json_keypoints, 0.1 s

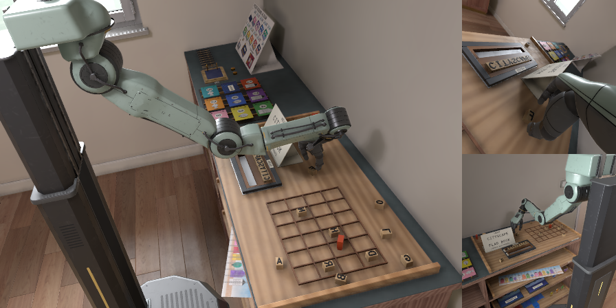R 682 70 906, 8 3 -100, -29 96 0, 31, tips 20 21 149, 20 91 150, 7 52 90, -13 48 79. Base. Camera 280 -1024 1802, 9 81 -58, 98 -19 -12
{"arm": {"points": [671.9, 66.5, 1025.8, 689.6, 45.2, 906.2, 674.6, 94.4, 906.3], "thumb": [19.8, 20.9, 148.7], "index": [19.6, 90.9, 149.9], "middle": [7.5, 52.0, 89.6], "ring": [-13.2, 48.4, 79.5]}, "base": [0.0, 0.0, 0.000]}

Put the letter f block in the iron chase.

{"arm": {"points": [672.5, 66.5, 1026.2, 690.1, 45.2, 906.6, 675.1, 94.4, 906.7], "thumb": [19.8, 21.1, 148.7], "index": [19.5, 90.3, 149.9], "middle": [7.9, 52.1, 89.4], "ring": [-13.2, 48.4, 79.3]}}
